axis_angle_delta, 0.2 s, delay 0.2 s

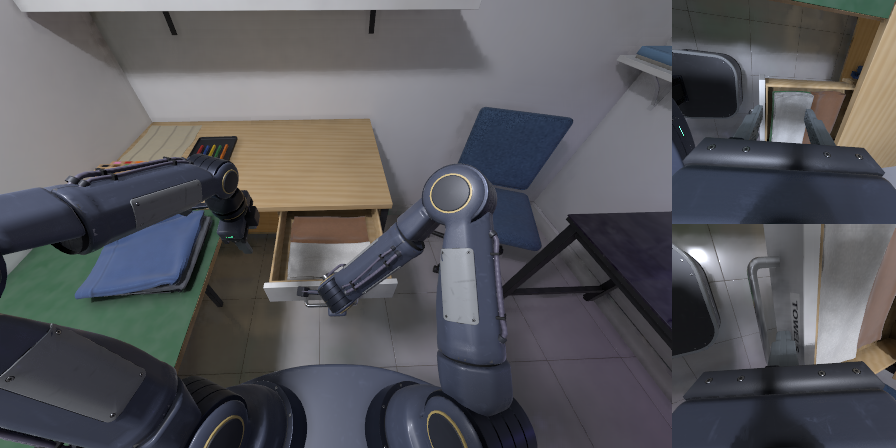R 386 0 748, 42 1 -91, 91 3 42, 0. L 433 218 972, 17 0 -98, 98 3 17, 60. Base. Head 0 49. Camera 51 1 1461, 66 0 -75, 0 -100 0

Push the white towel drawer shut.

right position: 0.3 0.0 0.0; rotation: 0.02 -0.99 0.14 0.2; gripper: 0.0
left position: 0.0 -0.1 0.0
base: 0.0 0.0 0.0
